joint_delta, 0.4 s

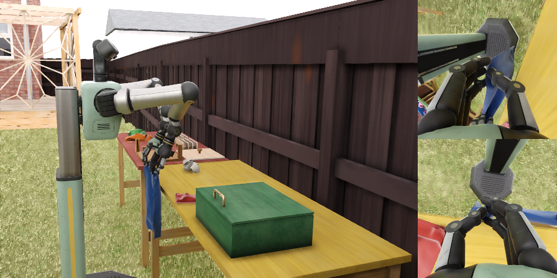R joints 102 20 -119 119 -60 25 82, 302 -77 108, -45 0 -89, -20 97 11, 0, tips 0 -10 144, 23 -2 145, 0 7 149, -23 -2 145. L joints 102 24 -120 121 -62 24 4, 297 103 108, -46 1 -89, 89 1 -46, 0, tips 0 7 146, 23 -3 146, 0 -10 149, -23 1 146. Torso joints 777. Base. Camera -101 -2019 634, 33 93 -18, 94 -34 1

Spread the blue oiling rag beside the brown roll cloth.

R452471466391502490457500t500505498i500500500m500492496r500500500 L453468465389509489421501t500490495i500502499m500511496r500502499 B500500500
